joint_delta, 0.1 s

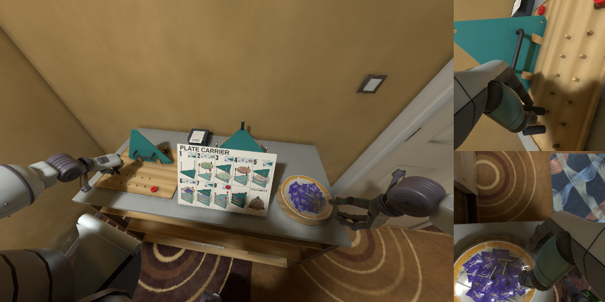R joints 74 72 -87 121 74 -69 162, 523 -286 112, 27 65 -71, -26 -66 -70, 48, tips 21 24 153, 30 92 155, 6 93 155. L joints 116 119 -132 108 48 -22 -13, 354 765 68, 15 49 -86, -95 30 0, 2, tips 21 -42 153, 24 -75 155, 9 -54 85. Torso joints 557. Base. Head 22 46. Camera 119 31 709, 65 26 -72, 37 -93 0

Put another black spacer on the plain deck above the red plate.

R500500500500500500500499t500500500m500500500 L521522536551480419531498t502491498i501508497m500500497 B500500500
